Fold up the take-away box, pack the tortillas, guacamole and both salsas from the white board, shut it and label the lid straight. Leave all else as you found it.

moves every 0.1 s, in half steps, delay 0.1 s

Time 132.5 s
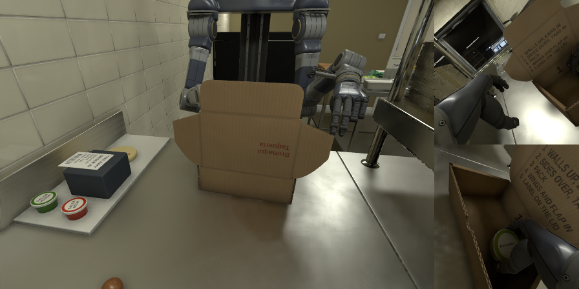C527 R508594389500600500540500408075t515505624i523599626m506591625r490543556l478542551e473567482 L576558381484591461535542584072t515496625i524410625m506410625r490460566l479461560e592573479

Rt500496500i500504499m500504500
Rt500489500i500504499m500509500r500498504l501498502
Ri500503499m500508500r500499503l500499503
Ri500501500r500498507l501498506
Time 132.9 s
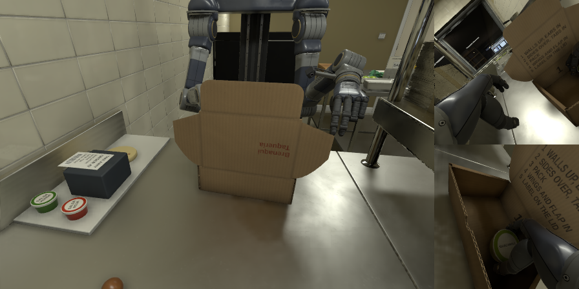C527 R508593388500600499540499408093t515494625i523605625m506600625r490542558l478540553e473567482 L576558381484591461535542584072t515496625i524410625m506410625r490460566l479461560e592573479

Ri500498501r500500504
Ri500498500r500499503l500500503
Rr500500502l500500502
Rr500500502l500500502
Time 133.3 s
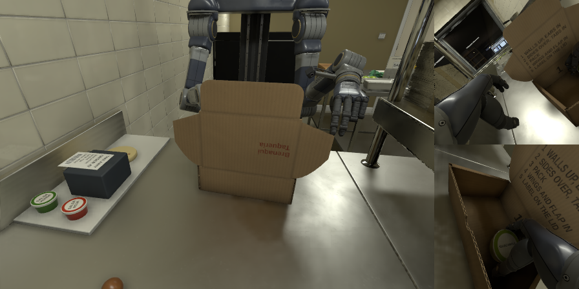C527 R508593388500600500540499408093t515492624i523600626m506601625r490541563l478540557e473567482 L576558381484591461535542584072t515496625i524410625m506410625r490460566l479461560e592573479

Ri501502499r500500502
Ri501504498r500500502
hold
Ri500504499r500499501
hold
